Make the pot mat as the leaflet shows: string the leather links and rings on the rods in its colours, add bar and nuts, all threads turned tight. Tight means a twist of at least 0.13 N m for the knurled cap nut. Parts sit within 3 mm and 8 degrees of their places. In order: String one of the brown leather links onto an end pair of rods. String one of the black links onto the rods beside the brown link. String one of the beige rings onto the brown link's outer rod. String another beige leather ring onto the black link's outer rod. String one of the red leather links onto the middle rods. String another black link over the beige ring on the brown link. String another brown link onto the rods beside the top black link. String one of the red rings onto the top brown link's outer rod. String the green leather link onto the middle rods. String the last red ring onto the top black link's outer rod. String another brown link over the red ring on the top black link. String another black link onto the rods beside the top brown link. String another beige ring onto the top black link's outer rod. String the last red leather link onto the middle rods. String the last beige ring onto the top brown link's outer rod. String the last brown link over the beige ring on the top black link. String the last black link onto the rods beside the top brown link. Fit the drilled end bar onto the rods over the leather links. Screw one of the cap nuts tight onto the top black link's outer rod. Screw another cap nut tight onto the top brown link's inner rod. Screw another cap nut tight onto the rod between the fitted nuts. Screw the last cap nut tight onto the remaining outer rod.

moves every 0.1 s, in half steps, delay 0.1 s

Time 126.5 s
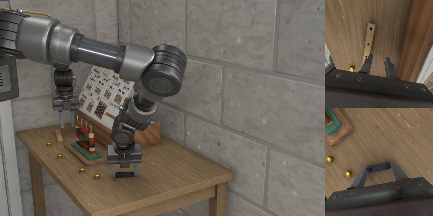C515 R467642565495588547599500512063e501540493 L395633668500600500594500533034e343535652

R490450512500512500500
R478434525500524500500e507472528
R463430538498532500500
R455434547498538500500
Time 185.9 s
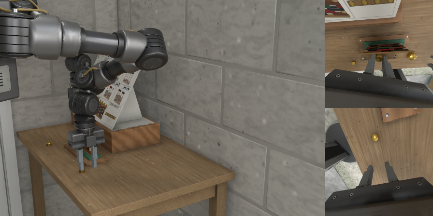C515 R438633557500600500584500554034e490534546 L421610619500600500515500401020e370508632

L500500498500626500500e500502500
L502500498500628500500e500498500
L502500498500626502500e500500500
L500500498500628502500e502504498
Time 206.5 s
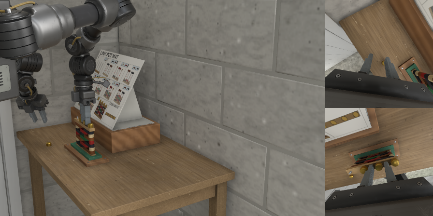C515 R427610610500600500559500419030e463504576 L374619646510588546598499479034e344517653

R500496500500372500500e494486501
R500496500500372502500
R500498498500372502500e505502497
R500500500500374500500
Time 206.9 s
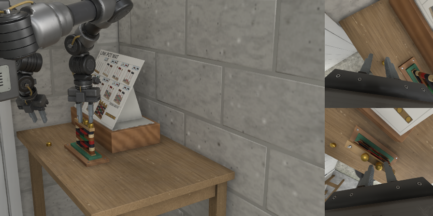C515 R428609610500600500600500506030e461500577 L374619646511588546598499479034e344517653

R500502498500372500500e504506499
R500500500500372500500
R500500500500374500500e504506499
R500498500500374500500
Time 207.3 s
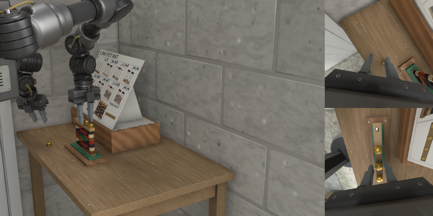C515 R428610610500600500557500582030e461500577 L374619646510588546598499479034e344517653

R500500498500372500500e504504499
R500498500500372500500
R500500500500372502500
R500500500500382500500
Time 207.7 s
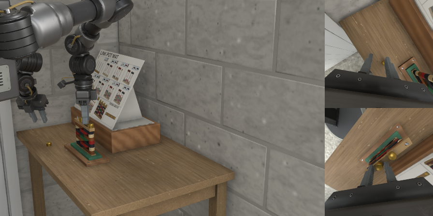C515 R428610610500600500471500596030e460499577 L374619646510588546598499479034e344517653

R498500500500424500500
R498498500500468500500
hold
hold
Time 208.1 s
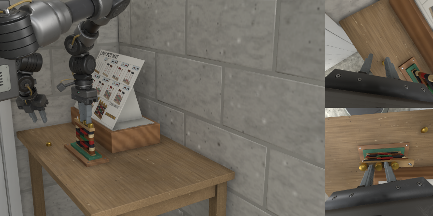C515 R427609610500600500432500573030e459497577 L374619646511588546598499479034e344517653

hold
R500500500500550500479
R500500500500600500500
R500502500500626500500
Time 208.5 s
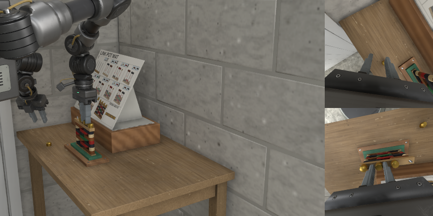C515 R427609610500600500459500591020e460499577 L374619646511588546598499479034e344517653

R500502500500626500500
R500502500500626500500
R500502500500628500500
R500502498500630500500e513524494
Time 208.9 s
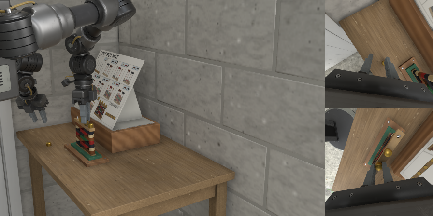C515 R427609610500600500545500589019e464505575 L374619646511588546598499479034e344517653

R500502498500628500500
R500502498500628500500
R500502498500628500500
R500502498500628500500
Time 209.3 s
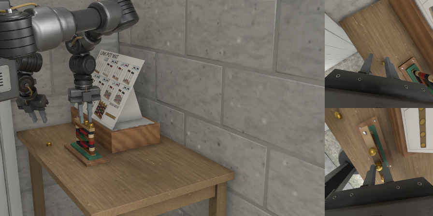C515 R427609610500600500595500530019e466509575 L374619646511588546598499479034e344517653

R500502498498626500500
R500502498498628500500e507524497
R500502498500628500500
R500502500500628500500e504502499
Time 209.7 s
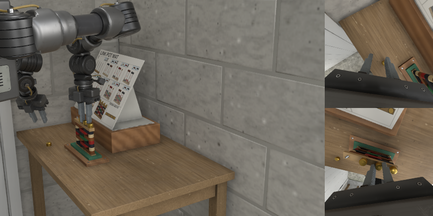C515 R427610610500600500577500436019e468515573 L374619646511588546598499479034e344517653

R500502500500628500500
R500502500500628500500e500504500 Le502500500
R500502500500626500500e496496501
R500502500500628500500
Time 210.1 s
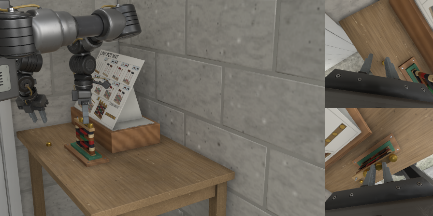C515 R428610610500600500498500400019e469515573 L374619645510588546598499479034e345517653

R498502500500628500500e498498502
R498502500500628500500e498500502
R500502500500628500500
R500502500500628500500e498502500
